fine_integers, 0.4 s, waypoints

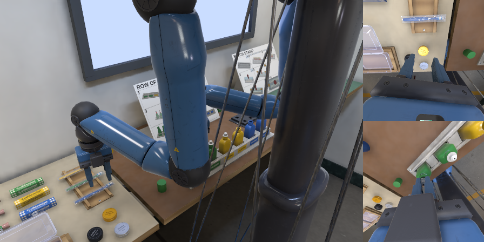R 263 -32 136, 0 0 -100, -55 -83 0, 11. L 334 308 149, 0 0 -100, -22 -97 0, 45. Base. Camera -325 531 710, 66 -57 -49, -66 -75 -2
26303,-3203,13641,-30073,9032,36,1089,33387,30823,14869,-31198,3533,-71,4484,0,0,0

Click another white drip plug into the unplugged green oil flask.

26366,-3172,11794,-30063,9025,26,0,33405,30827,14860,-31200,3534,-70,4485,-12,4,2
